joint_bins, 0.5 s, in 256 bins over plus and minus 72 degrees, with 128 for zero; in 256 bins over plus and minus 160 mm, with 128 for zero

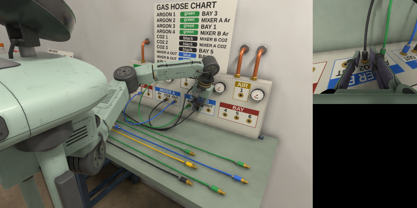R joints -26 111 88 78 -92 -101 -50, 830 -86 99, 20 26 -94, -1 97 26, 26. Torso joints 551. Base. Camera -9 -458 519, 73 55 -41, 60 -80 -1

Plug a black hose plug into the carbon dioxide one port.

130 139 123 123 119 119 128 55 127 128 128 128
